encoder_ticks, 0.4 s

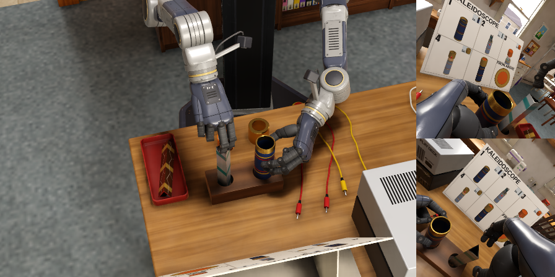R joints 6 32 -20 86 11 -77 -2, 588 -113 191, 5 -3 -100, 95 30 4, 44, tips 15 17 124, 24 76 125, 6 76 125, -10 40 66, -21 39 59. L joints -14 15 9 62 77 -33 -12, 580 -13 97, 17 -91 -37, -98 -18 0, 35, tips 15 -21 124, 24 -70 125, 7 -72 125, -10 -43 56, -22 -42 51. Torso joints 647. Base. Camera 1470 -126 1311, -62 -1 -79, 4 100 -4
2117,2417,1821,3027,2168,1170,2022,44,15,17,124,24,76,125,6,76,125,-10,40,66,-21,39,59,1885,2218,2147,2750,2920,1673,1913,35,15,-21,124,24,-70,125,7,-72,125,-10,-43,56,-22,-42,51,647,0,0,2048

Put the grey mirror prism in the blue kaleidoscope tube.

2087,2422,1827,2969,2134,1196,2106,44,16,16,124,24,77,125,6,75,125,-10,40,65,-21,39,59,1886,2218,2147,2751,2919,1672,1913,21,19,-56,112,22,-52,120,5,-54,118,-10,-43,56,-22,-42,51,647,0,0,2048
